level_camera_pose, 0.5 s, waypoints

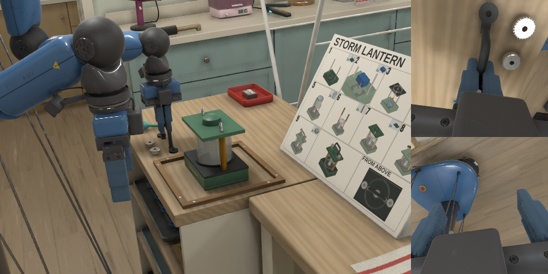R -165 379 720, 1 100 0, 10 0 -99, 94. L -145 494 1206, 0 100 1, -94 0 -35, 8. Base. Camera 539, -3 40 92, 100 8 0
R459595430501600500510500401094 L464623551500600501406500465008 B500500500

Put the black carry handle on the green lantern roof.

L464611551500600501406500465000
